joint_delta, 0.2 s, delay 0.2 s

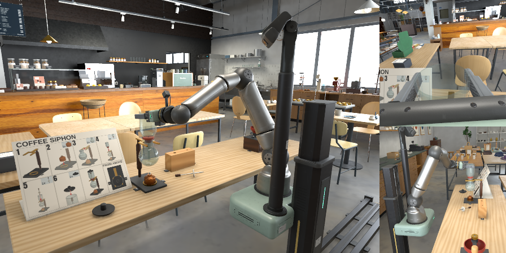R joints -5 25 72 113 -116 77 117, 452 421 340, 98 17 -12, 17 -99 0, 79. Torso joints 377. Base. Camera -537 963 525, 76 -62 -21, -63 -78 1

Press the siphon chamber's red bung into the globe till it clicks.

R490510491507490508516525 B500500500
